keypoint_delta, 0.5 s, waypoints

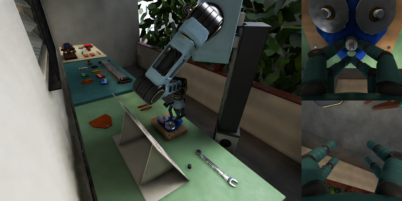R 251 237 1254, 0 100 0, -84 0 54, 56, tips 19 -36 130, 19 36 131, -19 36 131, -19 -36 131. L 139 565 761, 0 100 0, -49 0 87, 15, tips 19 15 131, 19 -16 131, -19 -8 130, -19 4 130. Base. Camera 620, -1 50 86, 100 2 0

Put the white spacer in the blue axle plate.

R500500500524500484475500516t500482503i500519502m500519502r500481502 L500502500507500487493500513t500492497i500513495m500509496r500491496 B500500500
